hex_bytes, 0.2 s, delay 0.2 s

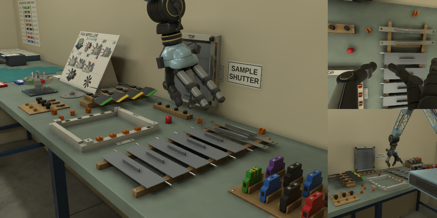R 61 262 954, 20 98 4, 60 -9 -79, 29, tips 0 -27 175, 30 125 157, 0 26 178, -30 125 157. Camera 1225, 0 29 96, 100 0 0

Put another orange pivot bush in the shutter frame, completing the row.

A149808DD8138F082FCEE800800800800800800800800800800800800
